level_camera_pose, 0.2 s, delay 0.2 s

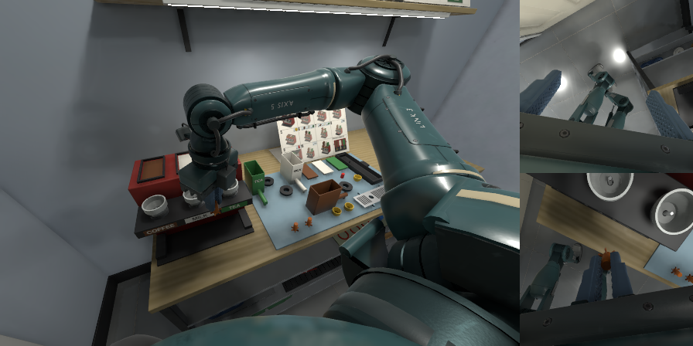R -103 293 271, -13 99 7, 47 0 88, 12. L -505 179 -52, 1 100 1, 27 -1 96, 110. Base. Head -34 38. Camera 529, 0 62 79, 100 0 0
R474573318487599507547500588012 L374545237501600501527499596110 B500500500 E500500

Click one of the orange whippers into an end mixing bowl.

R456568319489599510573501569000 E501500
